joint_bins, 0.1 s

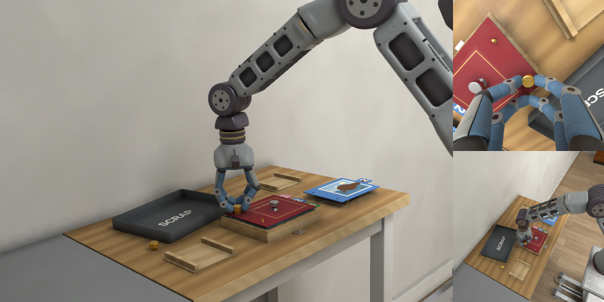R joints -15 30 97 0 53 -36, 846 147 56, 0 0 -100, 63 77 0, 14, tips 19 -15 145, 18 15 146, -18 5 142, -18 -5 142. Torso joints 374. Base. Camera -68 998 492, 72 -65 -24, -68 -73 -6

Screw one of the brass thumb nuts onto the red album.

128 127 131 128 127 174 0 128 128 128 128 128 128 128 128 128 128 128 128 128 128 128 128
